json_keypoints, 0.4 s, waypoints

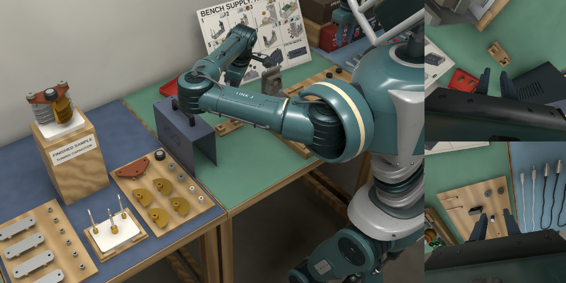R 494 -333 156, 0 0 -100, 0 -100 0, 35. L 507 140 140, 18 5 -98, -59 81 -7, 23. Base. Camera -458 839 1001, 63 -40 -67, -57 -82 -4
{"right": {"points": [494.2, -333.7, 276.2, 494.2, -305.7, 156.3, 494.0, -360.9, 156.1]}, "left": {"points": [484.9, 133.6, 257.5, 494.2, 157.2, 138.3, 519.2, 122.7, 141.1]}, "base": [0.0, 0.0, 0.000]}

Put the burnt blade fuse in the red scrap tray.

{"right": {"points": [494.1, -333.5, 276.9, 494.1, -305.4, 157.0, 493.9, -360.6, 156.8]}, "left": {"points": [445.9, 133.8, 269.0, 424.0, 133.3, 149.4, 456.8, 110.9, 150.1]}}
